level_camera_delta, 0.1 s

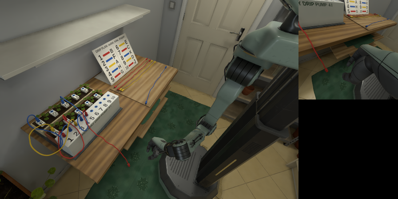R 72 830 361, -39 90 -19, -16 14 98, 15, tips 19 32 148, 21 80 150, 8 52 89, -14 49 80. Base. Camera 1613, 6 72 69, 100 -9 0

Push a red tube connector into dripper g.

R500553500504505493501t501501500i500500500m500500500r500500499 B500500500
